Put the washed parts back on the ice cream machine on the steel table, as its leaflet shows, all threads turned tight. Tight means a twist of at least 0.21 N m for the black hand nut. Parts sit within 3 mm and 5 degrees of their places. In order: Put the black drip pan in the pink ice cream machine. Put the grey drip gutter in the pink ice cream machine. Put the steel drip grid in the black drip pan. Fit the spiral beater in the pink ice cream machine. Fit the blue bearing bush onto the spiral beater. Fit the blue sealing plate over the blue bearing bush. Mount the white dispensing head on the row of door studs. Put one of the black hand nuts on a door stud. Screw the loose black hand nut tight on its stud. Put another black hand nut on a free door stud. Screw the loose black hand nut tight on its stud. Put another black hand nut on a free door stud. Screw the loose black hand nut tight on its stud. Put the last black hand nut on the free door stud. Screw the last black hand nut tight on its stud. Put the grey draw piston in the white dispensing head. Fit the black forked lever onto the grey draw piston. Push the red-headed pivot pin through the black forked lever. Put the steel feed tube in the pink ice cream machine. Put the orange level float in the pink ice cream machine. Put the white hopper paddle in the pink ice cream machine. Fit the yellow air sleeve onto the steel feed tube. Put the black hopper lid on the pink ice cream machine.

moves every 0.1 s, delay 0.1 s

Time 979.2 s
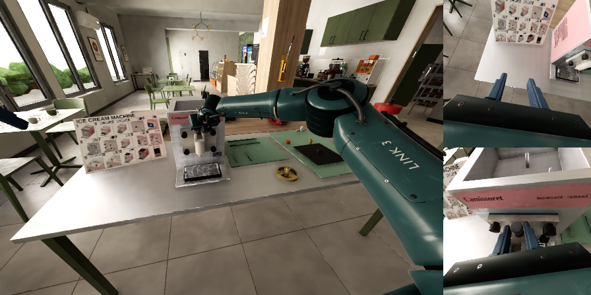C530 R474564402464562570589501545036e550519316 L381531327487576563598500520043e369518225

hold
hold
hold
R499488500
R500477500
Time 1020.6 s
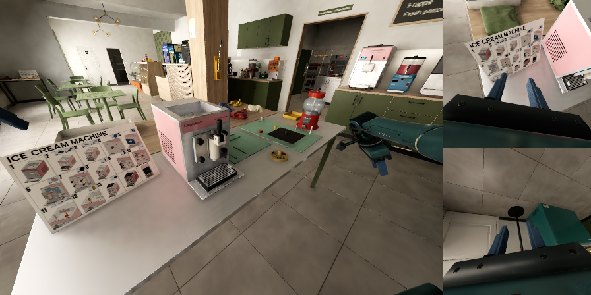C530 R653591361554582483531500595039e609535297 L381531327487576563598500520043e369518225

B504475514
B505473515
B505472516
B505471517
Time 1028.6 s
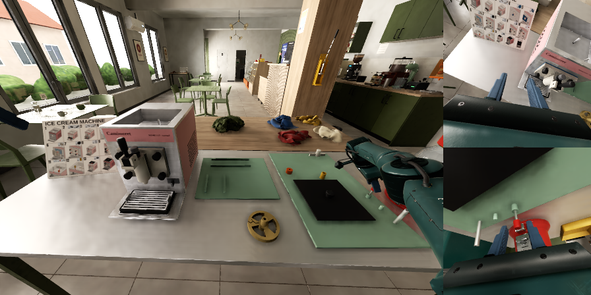C530 R662616363554582484529500596039e594558308 L381531327487576563598500520043e369518225

hold
hold
hold
R500500500500500500461
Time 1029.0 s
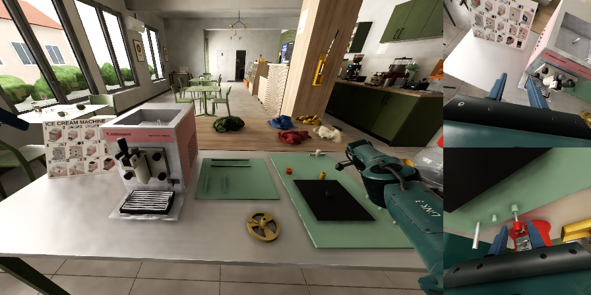C530 R663617362554582484529500596039e593559309 L381531327487576563598500520043e369518225

hold
hold
hold
hold
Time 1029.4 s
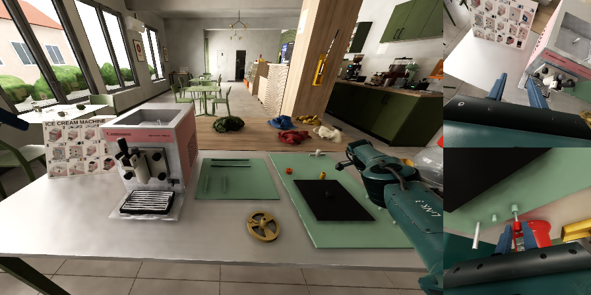C530 R663617362554582484529500596015e593559309 L381531327487576563598500520043e369518225

hold
hold
hold
hold
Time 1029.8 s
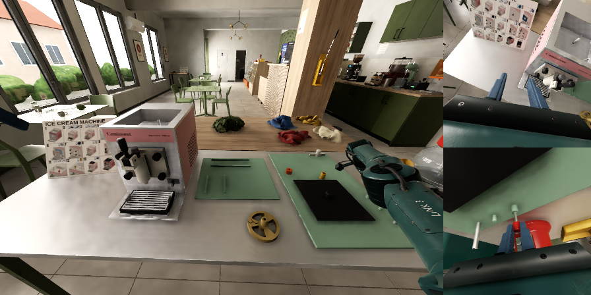C530 R663617362554582484529500596014e593559309 L381531327487576563598500520043e369518225

R501488501e516484494
R501476501499500499500
R501470499500501499500
R500473499
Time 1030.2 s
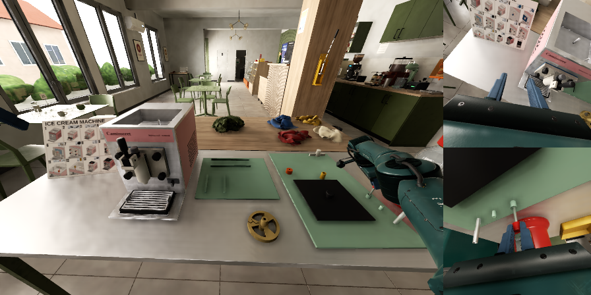C530 R663609363555582483529500596014e600550306 L381531327487576563598500520043e369518225

R500484499
R500495500
hold
hold
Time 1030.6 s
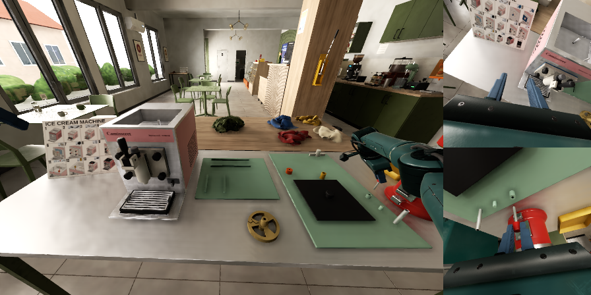C530 R663604362555582483530500595014e602547304 L381531327487576563598500520043e369518225

R486498498500500503500
R472496496501499506500
R467495494501499507500
R462495493501499509500
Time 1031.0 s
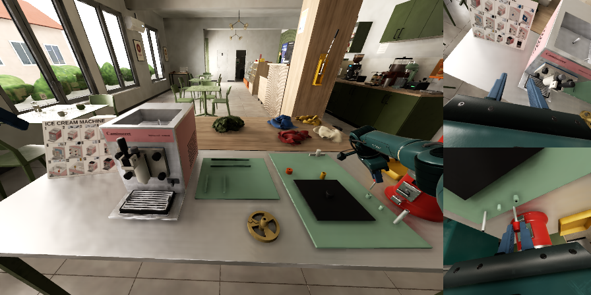C530 R653603361550585485528501596014e609542298 L381531327487576563598500520043e369518225

R451493492502499511500
R441491490502499513500
R438491489502499514500
R437492490502499514500
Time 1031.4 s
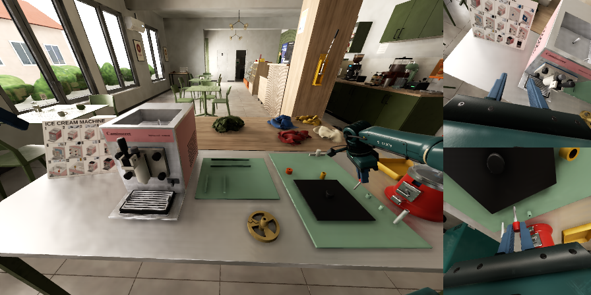C530 R633600358536592488526502596014e616538290 L381531327487576563598500520043e369518225

R438491490502498514500
R437491490501498514500
R436490489501499514500
R436491490502499514500e500495499
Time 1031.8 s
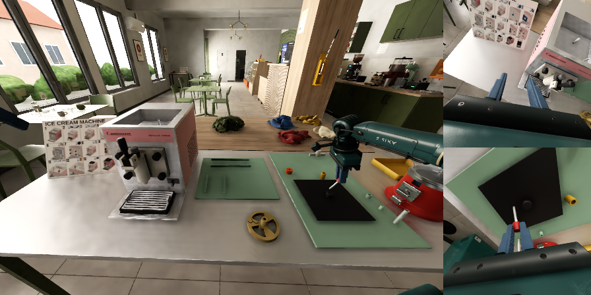C530 R605596353518598492523504597014e618538287 L381531327487576563598500520043e369518225

R437491490502498514500
R437490490502498514500
R436490490502499514500
R435490490502499515500
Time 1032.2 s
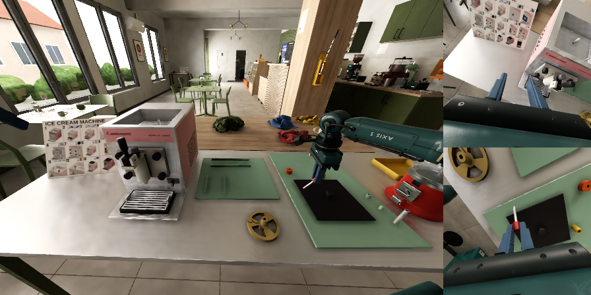C530 R578592349498600496519504598014e617536288 L381531327487576563598500520043e369518225

R436489490502498515500
R436489490502498514500e491495511
R436490490502498514500e489495513
R436489490502498514500e488496514
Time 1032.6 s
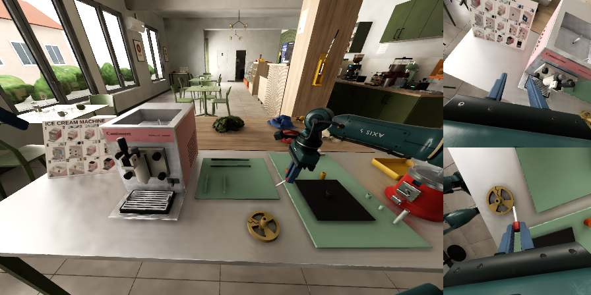C530 R550587345478598499516505599014e614535292 L381531327487576563598500520043e369518225

R438489490502498514500e486497515
R436489489502498514500e485498516
R436488489502498514500e483498517
R437488490502499514500e480498518
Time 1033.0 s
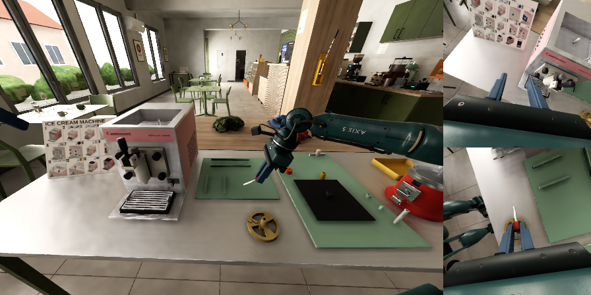C530 R523582340459591501512504599014e607534299 L381531327487576563598500520043e369518225

R437488490502499515500e477500519
R438488490502498514500e475498519
R437487490502498514500
R437488490502498514500
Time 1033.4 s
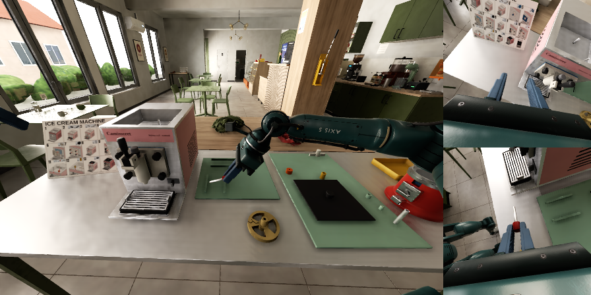C530 R496577335442581502508503600014e596533308 L381531327487576563598500520043e369518225

R437488490502498515500
R438487490503499515500
R438487491503499514500e461499516
R443487495502499512500e463498513
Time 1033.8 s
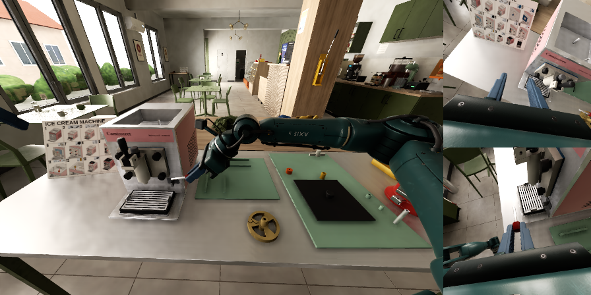C530 R466571330425566503505501600014e580533315 L381531327486576563598500520043e369518225

R454490503502499510500
R466493512501499508500
R480496521501500505500
R489498528
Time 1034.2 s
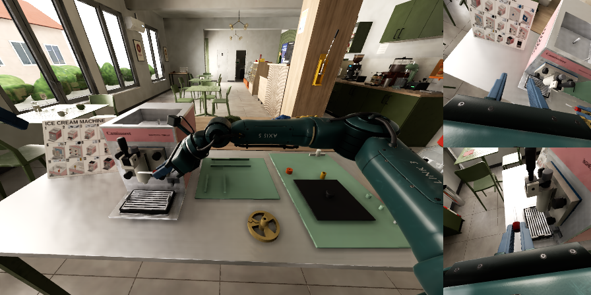C530 R451567333418558503503500600014e569536319 L381531327487576563598500520043e369518225

R493499532500500501500
R496500528
R499501514
R500500504
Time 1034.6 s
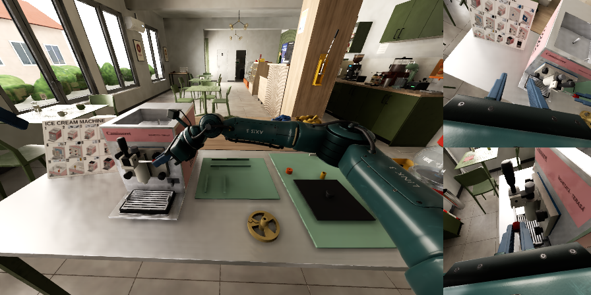C530 R449567345418557503503500600014e565540320 L381531327487576563598500520043e369518225

hold
hold
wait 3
R499500499
R496500499
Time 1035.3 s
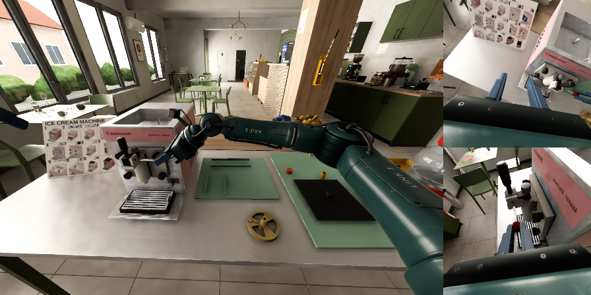C530 R449567346418557503503500600014e565540320 L381531327487576563598500520043e369518225

R495500500
R495500500
R495500500
R494500500
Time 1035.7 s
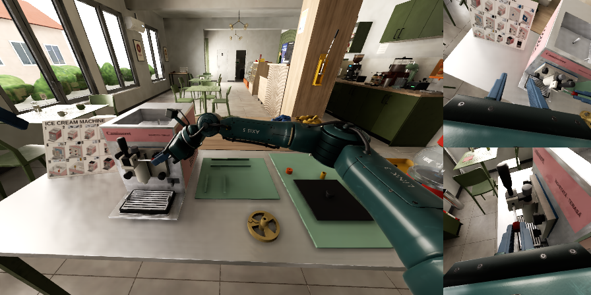C530 R446567345418557503503500600014e562540320 L381531327487576563598500520043e369518225

R494499500
R494500500
R495500501
R495500501
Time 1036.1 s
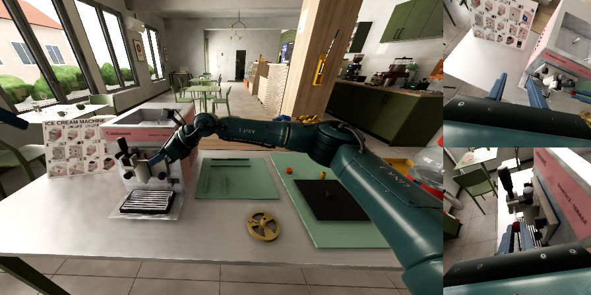C530 R444567345418557503503500600014e560540320 L381531327487576563598500520043e369518225

R495500500
R494500499
R494500500
R495500501
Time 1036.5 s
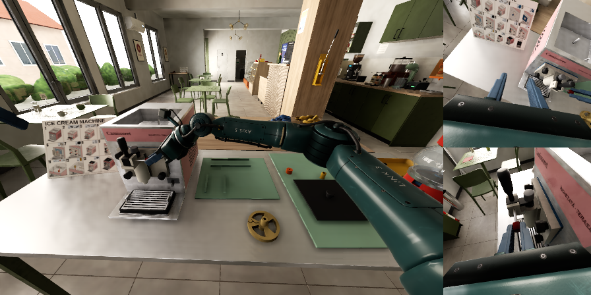C530 R441567345418557503503500600014e557540321 L381531327487576563598500520043e369518225

R495500500
R494500500
R494500500
R495500500
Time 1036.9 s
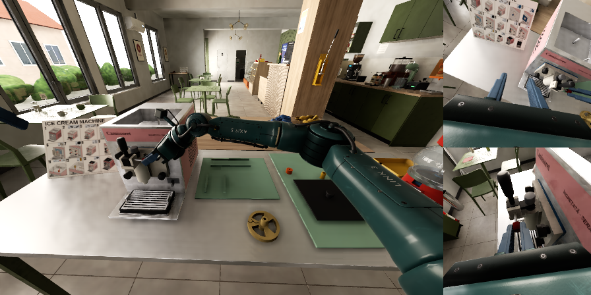C530 R439567346418557503503500600014e555540321 L381531327487576563598500520043e369518225

R495500500
R494500501
R494500501
R495500500
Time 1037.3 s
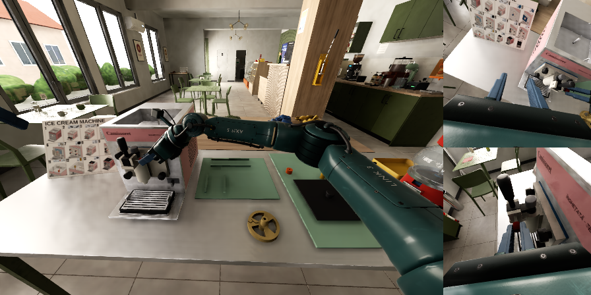C530 R437567346418557503503500600014e552540321 L381531327487576563598500520043e369518225

R495500500
R494500500
R494500500
R494500500
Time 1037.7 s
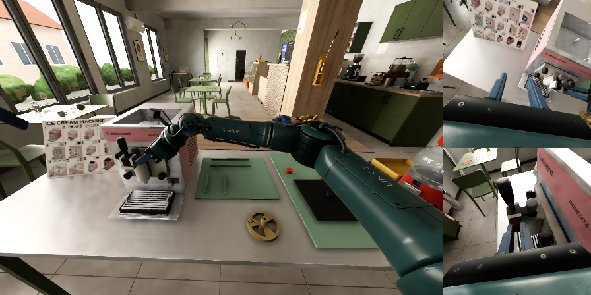C530 R434567346418556503503500600014e550540321 L381531327487576563598500520043e369518225

R496500500
hold
hold
R499500500
R500500500501500501514
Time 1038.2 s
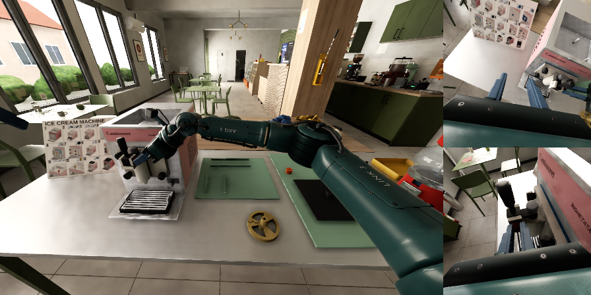C530 R433567346418557503503500600014e549540321 L381531327487576563598500520043e369518225

hold
R500500500500500500500
hold
hold
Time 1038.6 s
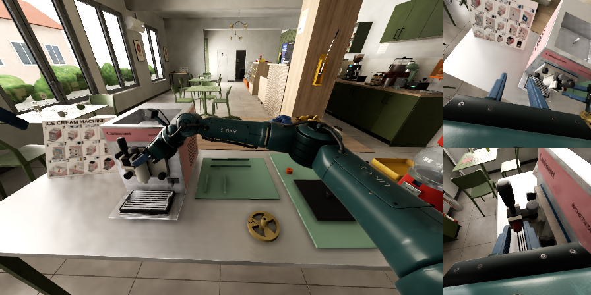C530 R433567346417556503503499600028e550540321 L381531327487576563598500520043e369518225

R500500500
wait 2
R511494500
R521489499
R525486499
R527487500499502499500
